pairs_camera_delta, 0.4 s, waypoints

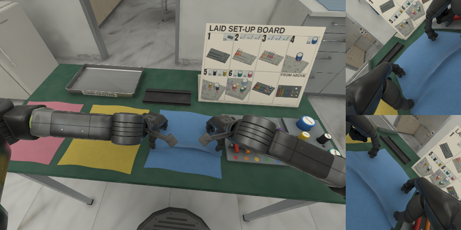R 146 84 564, 1 62 79, -16 -77 61, 60, tips 15 9 124, 24 84 126, 6 84 125, -10 40 66, -22 39 59. L -53 76 580, 1 61 79, -35 75 -57, 70, tips 15 -2 124, 23 -87 125, 6 -88 125, -10 -40 66, -22 -39 60. Base. Head 6 49. Camera 515, 0 -62 -78

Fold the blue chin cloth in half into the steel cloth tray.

R: position x=-1 y=-4 z=-8 rotation rx=+0.6 ry=+0.0 rz=+0.0 grip=-11 thumb thumb_x=+0 thumb_y=+5 thumb_z=+0 index index_x=+0 index_y=-5 index_z=+0 middle middle_x=+0 middle_y=-4 middle_z=+0 ring ring_x=+0 ring_y=+0 ring_z=+0 little little_x=+1 little_y=+0 little_z=-1 | L: position x=+1 y=-5 z=-5 rotation rx=+0.2 ry=+0.1 rz=+0.0 grip=-3 thumb thumb_x=+0 thumb_y=-3 thumb_z=+0 index index_x=+0 index_y=+0 index_z=+0 middle middle_x=+0 middle_y=+0 middle_z=+0 ring ring_x=+0 ring_y=+0 ring_z=+0 little little_x=+0 little_y=+0 little_z=+0 | base forward=+0 left=+0 turn_left=+0.0 | head pan=+0.1 tilt=-0.1
